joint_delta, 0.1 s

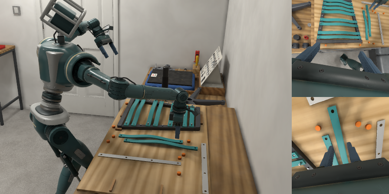R joints 73 91 -84 75 -87 79 31, 340 -643 889, 0 -1 -100, -73 -68 1, 37. L joints 109 30 -71 125 -82 72 -136, 323 -37 1160, 26 -54 -80, -86 -51 7, 110. Torso joints 379. Base. Camera -603 -1615 1641, 56 74 -38, 80 -60 3

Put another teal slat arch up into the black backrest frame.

R475572484638501458565500 B500500500
